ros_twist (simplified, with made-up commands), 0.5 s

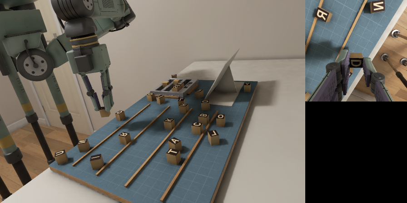R 554 -103 100, 1 0 -100, -96 -29 -1, 21. Base. Camera 893 -506 295, -40 83 -39, 92 36 -16

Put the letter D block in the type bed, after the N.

twist: {linear: {x: 0.101, y: 0.214, z: -0.001}, angular: {x: 0.00, y: 0.00, z: -0.34}}
gripper: {position: 0.011}
cmd_vel: {linear: {x: 0.000, y: 0.000}, angular: {z: 0.000}}
